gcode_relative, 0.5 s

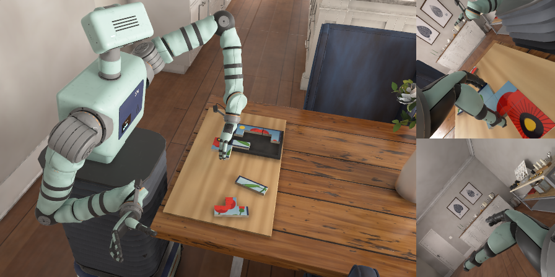R 299 -410 982, 83 -54 13, -54 -84 1, 81, tips 13 -10 103, 18 89 104, 3 90 105. L 403 160 840, 1 -2 -100, -1 100 -2, 73, tips 14 5 105, 17 -81 105, 3 -81 105. Base. Camera 572 -854 1733, -18 76 -63, 97 25 3

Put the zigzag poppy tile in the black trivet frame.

T1 G91 G1 X0.1 Y0.8 Z0.3
T2 G91 G1 X18.0 Y61.8 Z-0.6 A0.2 B0.3 C-34.0 S58.3
